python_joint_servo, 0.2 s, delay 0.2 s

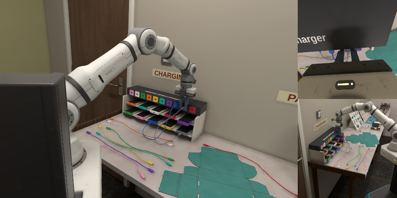R joints 61 51 65 0 64 -10, 395 -598 187, 0 0 -100, -77 -64 0, 19. Torso joints 594. Base. Camera -480 -135 537, 91 -26 -31, -25 -97 7
arm.servo_j([1.060, 0.889, 1.129, -0.003, 1.120, -0.183])
arm.gripper.move(0.019)
torso.move(0.594)
base.move(0.000, 0.000, 0.000)

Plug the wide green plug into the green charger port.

arm.servo_j([1.055, 0.868, 1.147, -0.003, 1.120, -0.179])
arm.gripper.move(0.029)
